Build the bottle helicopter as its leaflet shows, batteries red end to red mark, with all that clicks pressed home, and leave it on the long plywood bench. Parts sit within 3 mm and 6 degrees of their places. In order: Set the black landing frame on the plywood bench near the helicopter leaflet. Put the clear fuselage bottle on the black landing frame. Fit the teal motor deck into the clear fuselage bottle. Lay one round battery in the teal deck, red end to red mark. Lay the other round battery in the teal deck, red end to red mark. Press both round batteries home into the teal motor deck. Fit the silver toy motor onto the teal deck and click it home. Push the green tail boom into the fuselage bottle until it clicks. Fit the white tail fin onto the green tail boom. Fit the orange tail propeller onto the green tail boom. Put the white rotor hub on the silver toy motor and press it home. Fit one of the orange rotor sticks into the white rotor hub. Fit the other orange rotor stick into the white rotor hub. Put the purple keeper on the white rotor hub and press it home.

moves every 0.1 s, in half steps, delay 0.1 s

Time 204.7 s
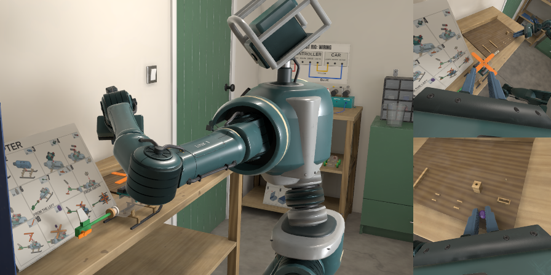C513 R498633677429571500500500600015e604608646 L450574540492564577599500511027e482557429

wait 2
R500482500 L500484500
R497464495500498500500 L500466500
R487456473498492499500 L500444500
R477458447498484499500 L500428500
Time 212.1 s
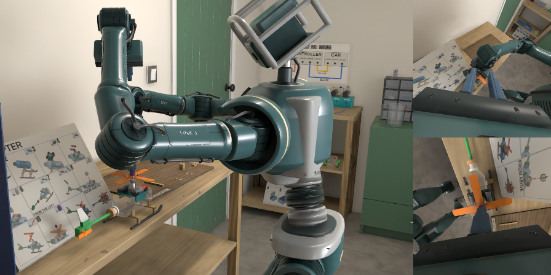C513 R450600565500600500411500545000e500562619 L450529540492564576599500511027e467546444

R500522500e501500504
R500530500e502500507
R500538500e501504504
R500538500
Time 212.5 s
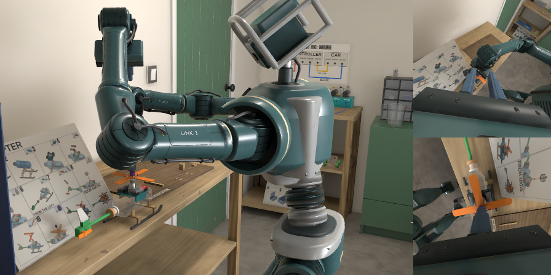C513 R450600565499600500411499545000e500560620 L450529539492564576599500511027e467546444

R500534500
R500520500
R500506500
R500504500
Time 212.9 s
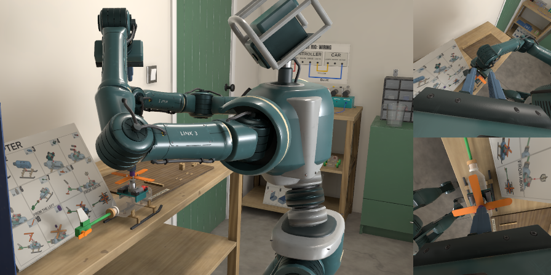C513 R450600565500600500411500545000e500559620 L450529539492564576599500511027e467546444

R500502500
hold
hold
hold
R500488500 L497514491500498500500
